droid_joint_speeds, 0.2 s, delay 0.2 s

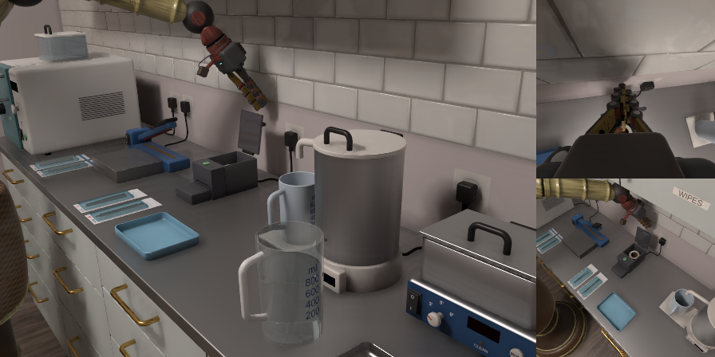R joints 71 29 19 61 3 37 -24, 321 -816 228, 21 -51 -83, -77 -61 18, 0. Torso joints 191. Camera -1098 -1046 519, 93 14 -34, 14 -99 -4

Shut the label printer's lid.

[0.00, 0.00, 0.00, 0.00, 0.00, -0.01, 0.00, 1.00, 0.000]
